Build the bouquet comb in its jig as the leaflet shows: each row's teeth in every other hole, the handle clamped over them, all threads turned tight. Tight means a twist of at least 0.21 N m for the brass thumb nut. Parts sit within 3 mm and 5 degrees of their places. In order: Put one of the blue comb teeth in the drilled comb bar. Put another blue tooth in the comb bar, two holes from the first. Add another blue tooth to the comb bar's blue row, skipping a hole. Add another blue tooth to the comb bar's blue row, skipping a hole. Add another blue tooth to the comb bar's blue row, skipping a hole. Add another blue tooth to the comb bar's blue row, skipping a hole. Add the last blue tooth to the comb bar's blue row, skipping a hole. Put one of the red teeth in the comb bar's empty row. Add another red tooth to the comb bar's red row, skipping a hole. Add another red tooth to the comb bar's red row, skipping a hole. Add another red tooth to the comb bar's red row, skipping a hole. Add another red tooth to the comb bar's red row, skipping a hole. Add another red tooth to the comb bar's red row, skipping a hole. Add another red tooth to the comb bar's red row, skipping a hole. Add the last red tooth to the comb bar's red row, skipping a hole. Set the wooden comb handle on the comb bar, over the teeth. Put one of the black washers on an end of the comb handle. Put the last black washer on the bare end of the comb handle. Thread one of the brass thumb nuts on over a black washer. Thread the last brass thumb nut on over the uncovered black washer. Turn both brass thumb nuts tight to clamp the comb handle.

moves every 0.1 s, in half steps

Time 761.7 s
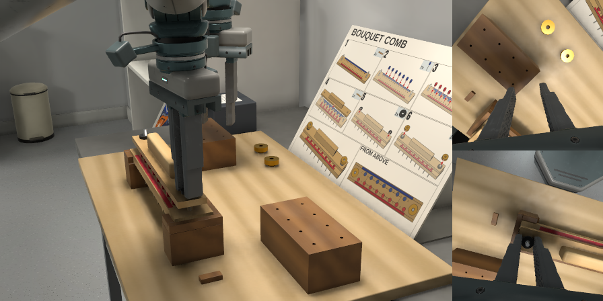C521 R485587426500600500453500588020e479497345 L496587505499600499598501479042e428490548

L602552598502394498500e546594506
L593564598502398498500e543604507
L570574583502418498500e540600507
L546574561500442498500
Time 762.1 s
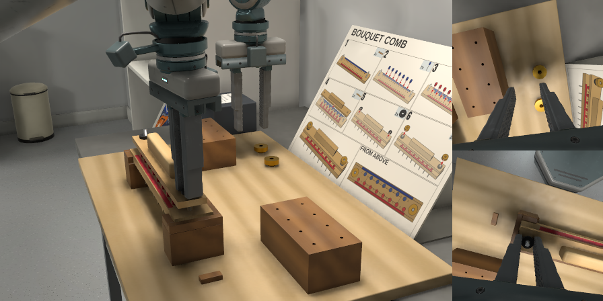C521 R485587426500600500453500588020e479497345 L511596520499600499594501534042e435505549

L523554536501468496500
L509530516
hold
hold
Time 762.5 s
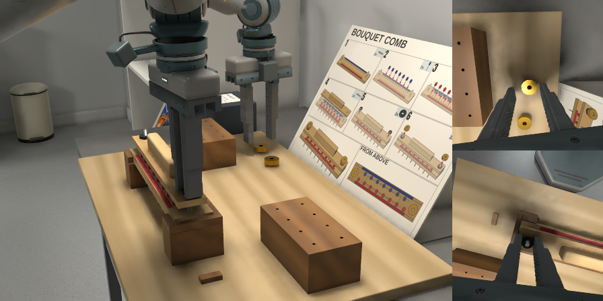C521 R485587426500600500453500588020e479497345 L515603524500600499588500547042e436511550

L498500502
hold
R498498502500500500512 L499508504
L501524504
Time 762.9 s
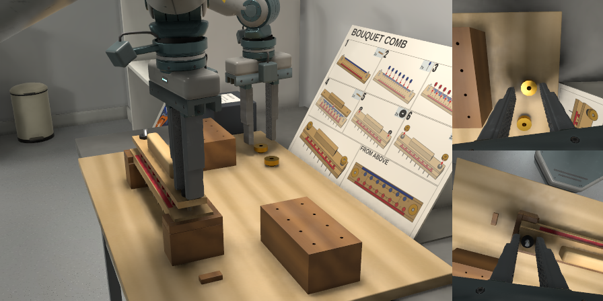C521 R485587426500600500453500588032e479497345 L515604524500600500588500547042e437511550

L503534505
L501532504
R499484504500498500500 L500520502
R502454509500492500500 L498508502
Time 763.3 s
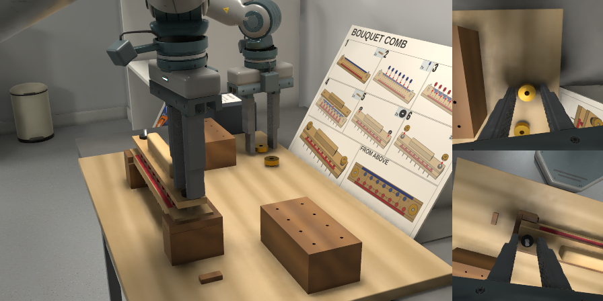C521 R485586427500600500452500588032e479497345 L516609525500600500588500547042e438514550

R513434525500472500500 L496502501500500500460
R530430551500444500500e508476547 L496500501500500500460
R541444574500418500510 L498500502500500500473
R550462591500404500500
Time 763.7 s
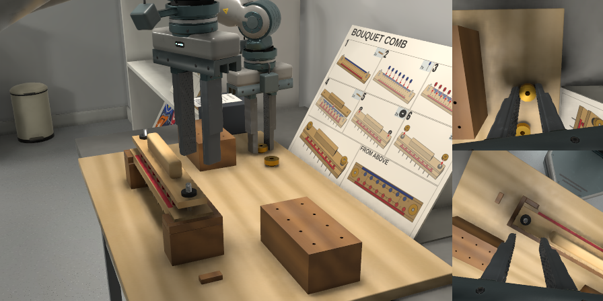C521 R490576435500600500427500569042e480493350 L515609525500600500588500547027e438514550

R547480586500408500500
R540496572500422500500
R528504551500444498500
R514506530500468498500
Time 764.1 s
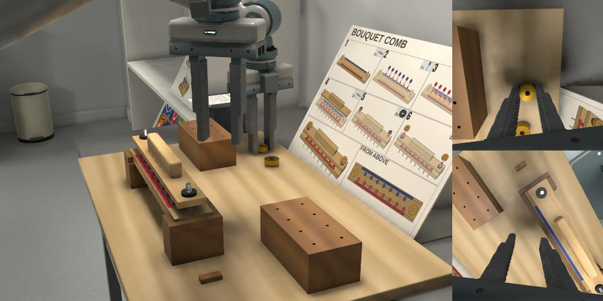C521 R496575446500600499406500534042e485496362 L515609525500600500588500547027e438514549

hold
hold
hold
R498498500
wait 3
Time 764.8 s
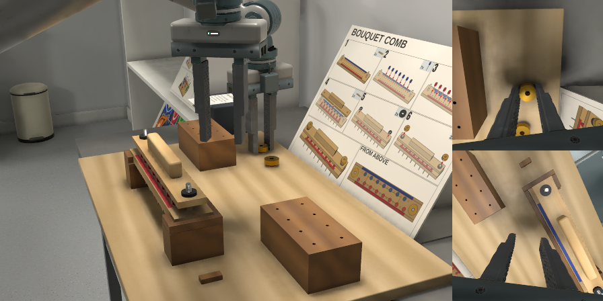C521 R497575447500600500405500530042e486497363 L515609525500600500588500547027e438514549

R498498500
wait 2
L496470499
L489440496500494500500
L460410475500472500500
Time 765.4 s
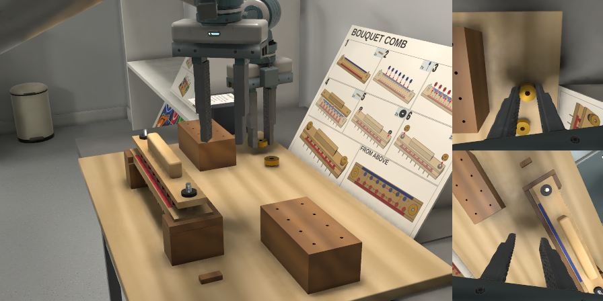C521 R497576447500600500405500530042e486497363 L515605525500600500588500548027e437513550

R496496499 L425402451500446500500
L394410432500424500500e449384501
L376424420500412502500e442380492
L367436416500404502500e443380479
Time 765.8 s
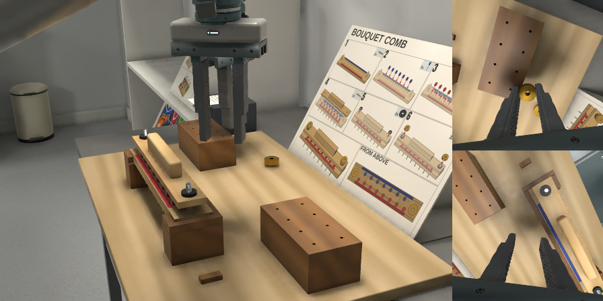C521 R497575446500600500405500530042e485496363 L499591514501600500561499579027e429494551

L363446413498400502500e441384469
L361450413498398502500e440386454
L359454412498398502500e439388442
L359456412499398504500e438390427
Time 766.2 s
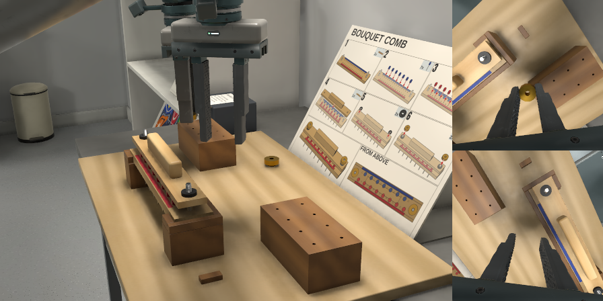C521 R497575446500600500405500530042e486497363 L478583500501600500510500600027e418475544

L363460413499400504500e438396419
L381468425500412502500e450424440
L406476441500430502500e464456468
L441486463500456502500e483484492
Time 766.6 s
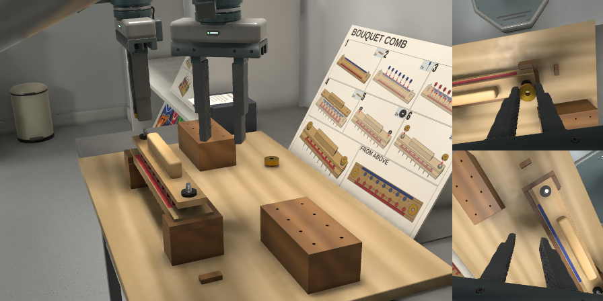C521 R497575446500600500405500530042e486497363 L459578488501600501464500593027e408460533

L469492481e495498503
Le503504505
hold
L496498499
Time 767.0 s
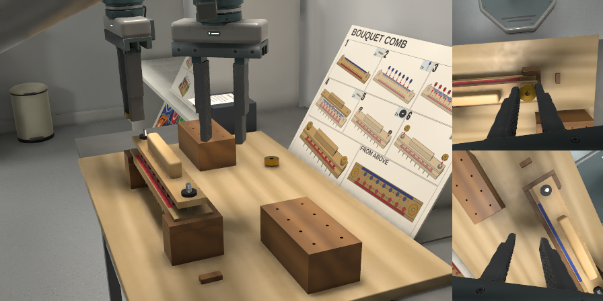C521 R497575447500600500405500530042e486497363 L457577487500600500458500591027e407459533

hold
hold
L514510509e519522518
L528522514e534540532
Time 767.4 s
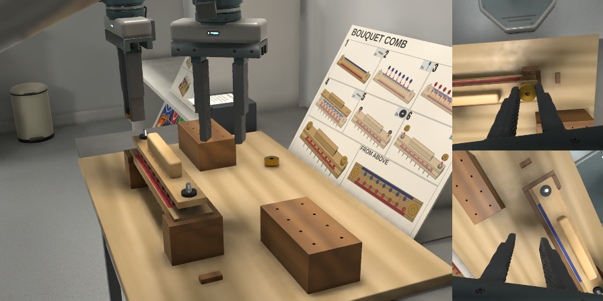C521 R497575446500600500405500530042e486497363 L458578487500600500458500591027e408460534

L528526514e537548537
R503502505500496500500 L516524510e528540531
R522510521500484500500e511510525 L505518505e519530525
R548522543500468500500e522524552 L498514502e516524520
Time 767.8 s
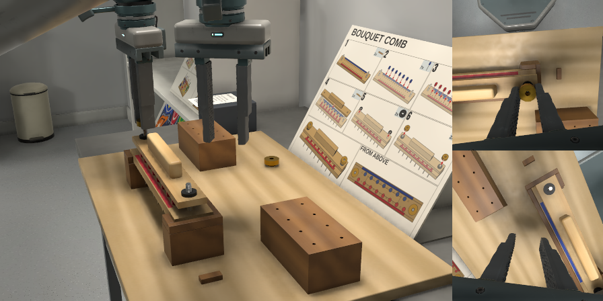C521 R499576448500600500403500526042e486497364 L461582488500600500458500591027e413466539

R580540573500448500500e533540585 L496512499
R600556597500432500500 L498514502
R601564618500422500500 L498512502498500500500
R589566630500418498500
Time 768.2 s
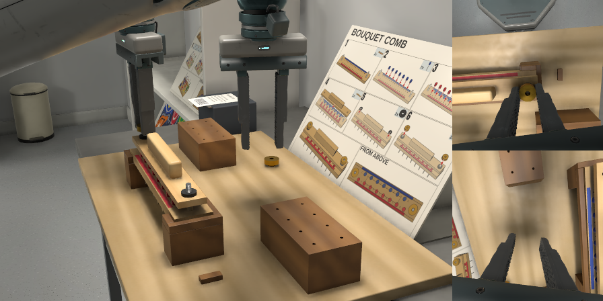C521 R514585463499600499401499489042e491505379 L461584489500600500458500591027e414468540

R564566641502418498500
R541566650503418497500
R517568659503418497500
R497566663503418497500
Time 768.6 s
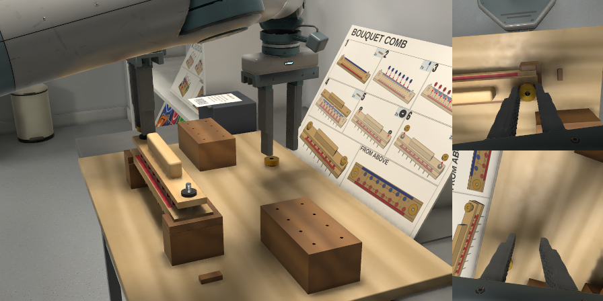C521 R521596487499600500415499447042e494517404 L461584489500600500458500591027e414468540

R485558646500428498500
R481544619500444498500
R484526574500464498500
R490512539
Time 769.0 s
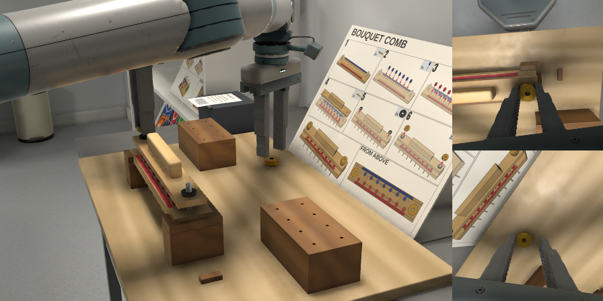C521 R519603505499600499435499424042e490526426 L461584489500600500458500591027e414468540

hold
R497500503502498498500
hold
hold
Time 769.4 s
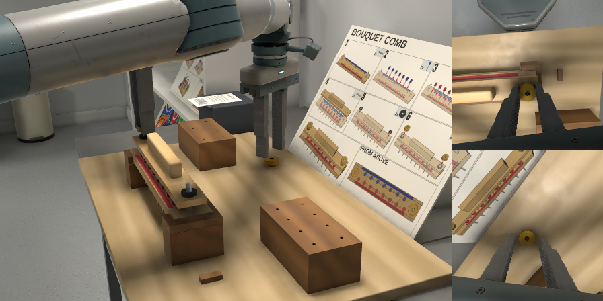C521 R519604506500600500436500423042e489526427 L461584489500600500458500591027e414468540

R498514500
R500530500e498516510
R500534498
R500526500
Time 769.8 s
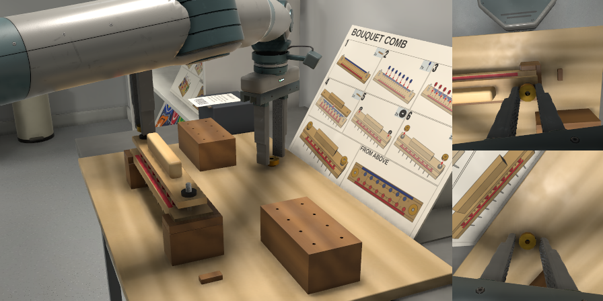C521 R519608506500600500436500423042e489528427 L461584489500600500458500591027e414468540

hold
hold
hold
R498498498500500500460
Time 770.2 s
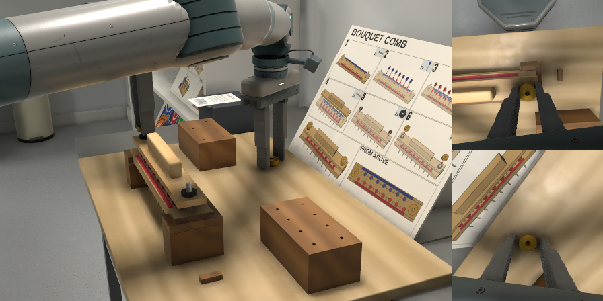C521 R519609506500600500436500423042e489528427 L461584489500600500458500591027e414468540

R498498498500500500460
R498498498500500500460
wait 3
R497470495
R499440485
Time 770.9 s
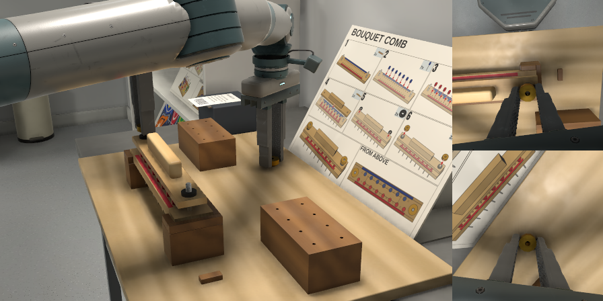C521 R519609506500600500436500423029e489528427 L461584489500600500458500591027e414468540

R502420441500492500500
R507418391500480500500
R508426350500458500500
R501434333500434502500
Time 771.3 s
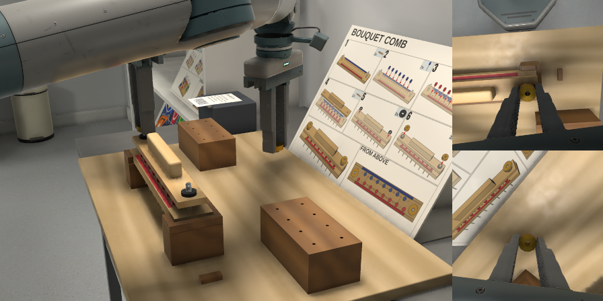C521 R520596493501600500444501417029e493520412 L461584489500600500458500591027e414468540

R490444330500414502500
R474450335498402502500e507478334
R456452343498396502500e497480344
R436456351498392502500e488484348
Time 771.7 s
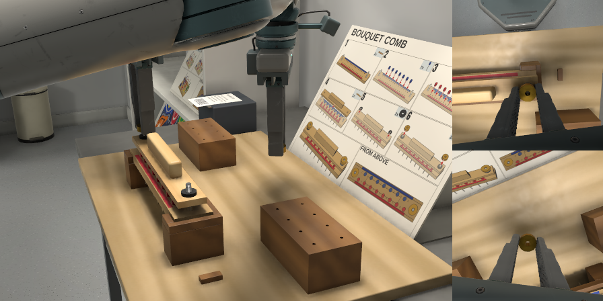C521 R518588467501600501491501400029e495515384 L461584489500600500458500591027e414468540

R416458359498392502500e480490355
R400460368498390502500e474494363
R383460377498392502500e468494372
R374462385497392503500e466498384
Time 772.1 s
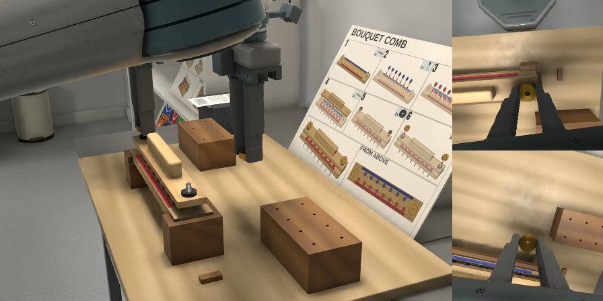C521 R504582445501600501549500413029e491513360 L461584489500600500458500591027e414468540

R382468403497392503500e469502405
R402476424497396503500e475506427
R436484453498424502500
R464492478498456502500
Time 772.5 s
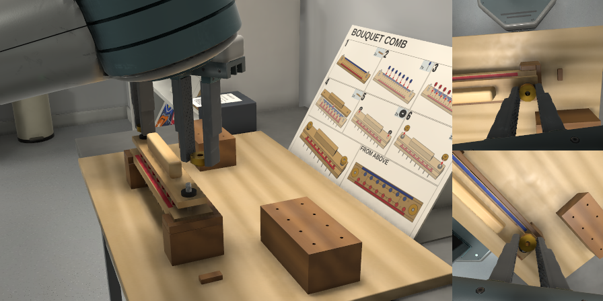C521 R488578431501600500588500452029e486513346 L461584489500600500458500591027e414468541

hold
hold
hold
hold
R498496500
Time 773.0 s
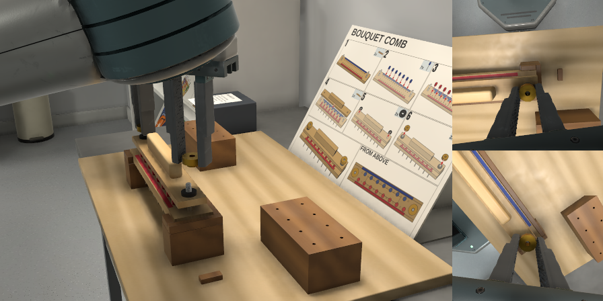C521 R486577430500600500591500459029e486513346 L461584489500600500458500591027e414468540

R497498497
R491508486
R487520473
R487526475
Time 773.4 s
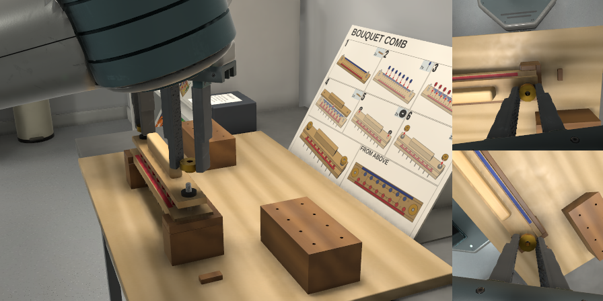C521 R485579428500600500591500459029e485514344 L461584489500600500458500591027e414468540

R491522484
R493518494
R496514499
R498514500
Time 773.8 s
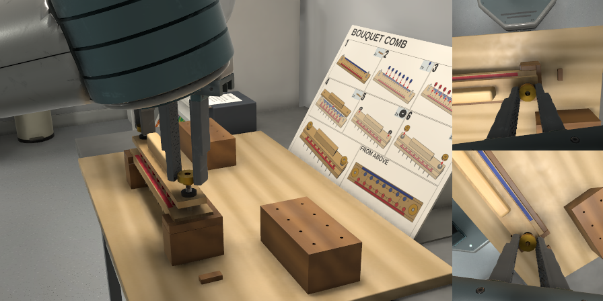C521 R484583426500600500591500459029e485516342 L461584489500600500458500591027e414468540

R498512500
R498508500
R498504502
hold
hold
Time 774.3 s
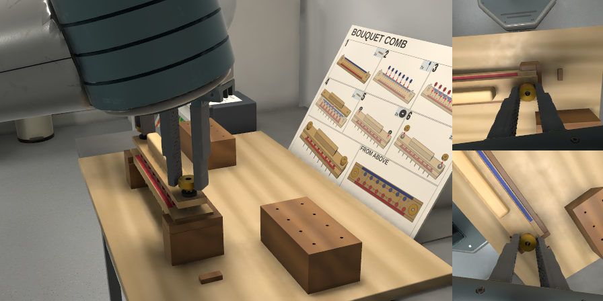C521 R485584426500600500591500459029e485518342 L461584489500600500458500591027e414468540

R498498502500548500500 L498500500500536500500
R498498502500594500500e498488502 L498500500500574500500
R498500502500632500500 L498500500500602500500
R498500502500646500500e495478503 L498500500500614500500
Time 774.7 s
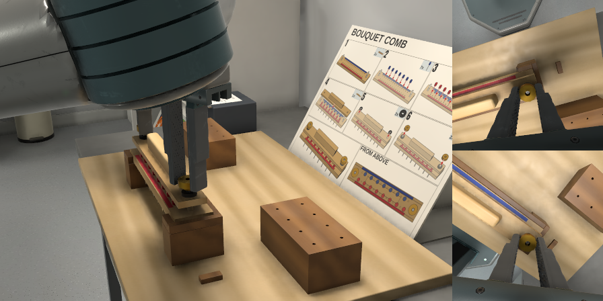C521 R485584426500600500568500427029e485516342 L461584488500600500487500599027e415472544

R498500502500650498500 L498500500500618500500
R498500502500652498500 L498500500500620500500e518550541
R498500502500652498500 L498500500500620500500
R498500502500652500500e496480501 L498500502500620500500
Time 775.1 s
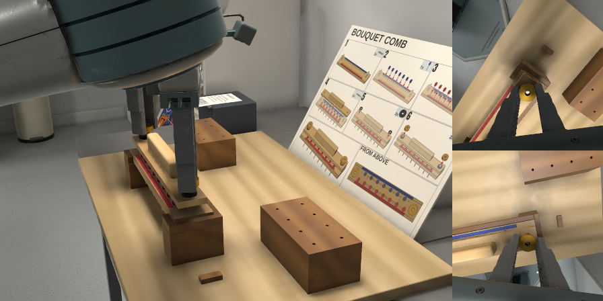C521 R484584426500600500491500400029e484513342 L461584488500600500550500586027e418479551

R498500500500652500500 L498500502500618500500
R498500500500652500500e495476505 L498500502500618500500e514546530
R498500500500652500500 L498500502500618500500
R498500500500652500500 L498500502500620500500
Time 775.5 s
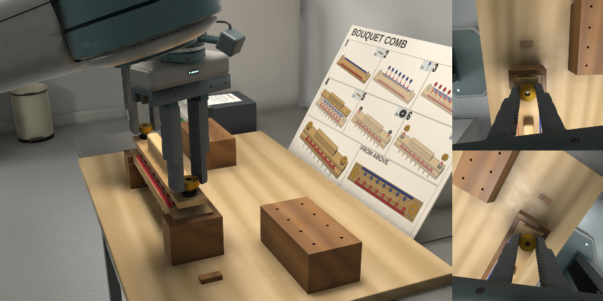C521 R485584426500600500419500441029e483509342 L461584488500600500593500537027e420486556

R498500500500654500500e495478505 L498500502500620500500e511544523
R498500500500654500500 L498500502500618500500
R498500500498652500500e492470507 L498500502500618500500
R498500500498652500500 L498500502500618500500
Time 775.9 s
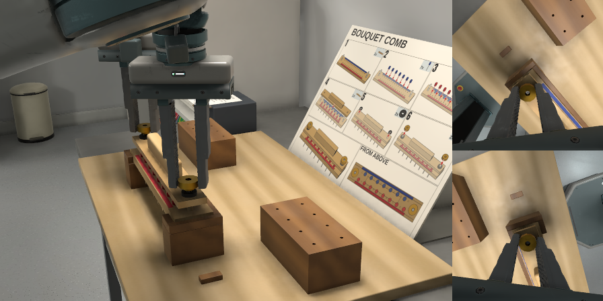C521 R485584427500600500402500522029e482505342 L461585488500600500596500472027e421493560

R496500499498652500500 L498500502500618500500e511538515
R496500499500652500500 L498500502500618500500
R496500499500652500500e492474507 L498500500500618500500
R496500499500652500500 L498500500500618500500
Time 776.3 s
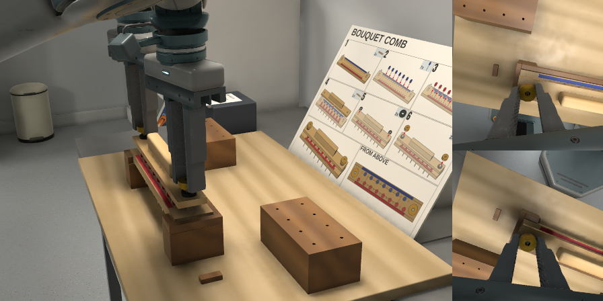C521 R485584426500600500452500588029e480501343 L461585488500600500558500419027e423499562

R496500499498652500500 L498500500500618500500e510536508
R496500499498652500500 L498500500500618500500
R496500499500652500500e491470512 L498500500500618500500e506532510
R496500501500652500500 L498500500500618500500
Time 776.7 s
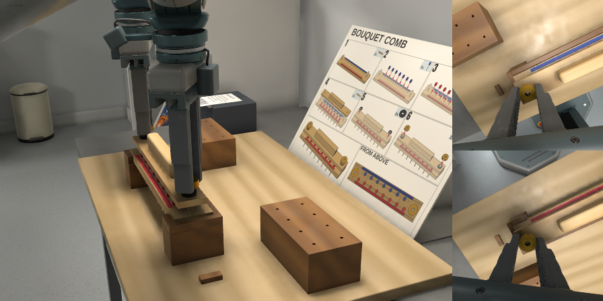C521 R485584426500600500534500594029e479497344 L461585489500600500496500400027e424504564

R496500501500652500500 L498500500500618500500
R496500501500646500500e490466516 L498500500500612500500e507530508
R496500501500606500500 L498500500500582500500
hold
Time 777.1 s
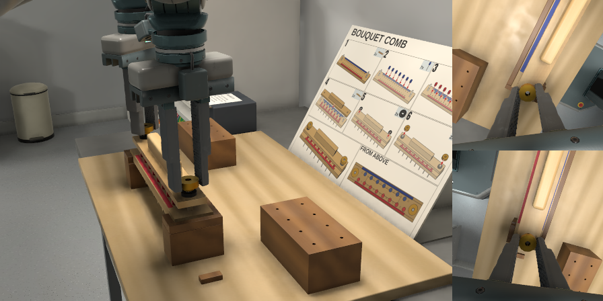C521 R485585426500600500591500542029e476491345 L461585489500600500440500420027e425508565

hold
hold
R498500502500502500500
hold
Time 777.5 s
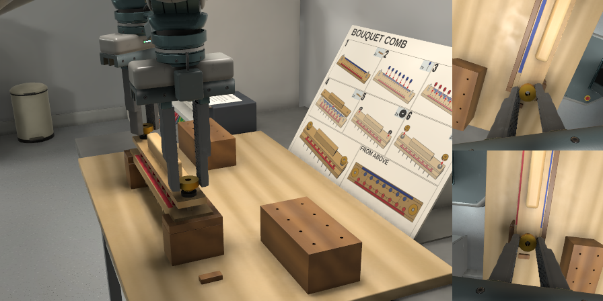C521 R485585426500600500595500532029e476490346 L461585489500600500434500425027e425509565

hold
R498500502500500500510 L498500500500500500510
R498500502500498500508
hold
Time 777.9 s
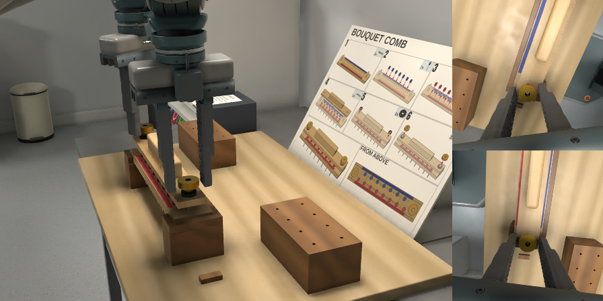C521 R485585426500600500595500532039e476490346 L461585488500600500433500425037e425509565

hold
R496496501500476500500 L496498501500476500500
R496496501500432500500 L496498501500430500500e494484501
R498498500500390500500 L498498502500386500500
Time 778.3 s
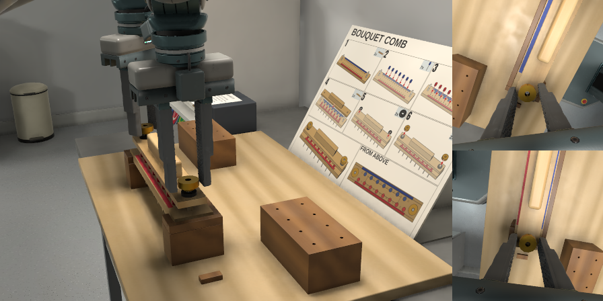C521 R484585426500600500590500543037e477491345 L461585488500600500443500418037e425508565

R498498500500364500500e513532495 L498498500500360500500
R498500500500356500500 L498498500500352500500e492464490
R498498502500352500500 L498500500500348500500
R498498502500352500500 L498498502500348498500e490460488
